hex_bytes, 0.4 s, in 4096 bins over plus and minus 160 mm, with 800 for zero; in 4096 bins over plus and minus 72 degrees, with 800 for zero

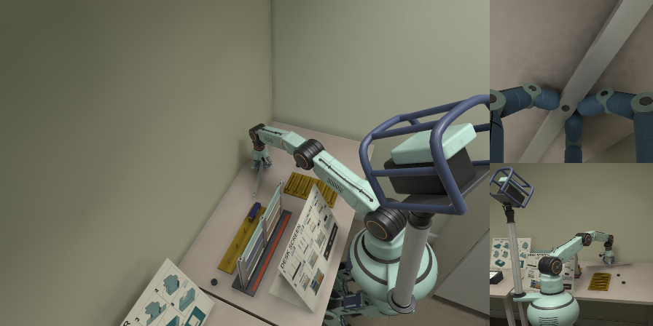R -9 1255 1176, 0 100 0, -97 0 24, 17, tips 0 -21 132, 11 9 130, -11 9 130. Base. Camera 1266, -6 72 69, 100 8 0

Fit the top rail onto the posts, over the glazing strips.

B2B75B549802805826FC88008107F48117EE8037F47F0804800800800
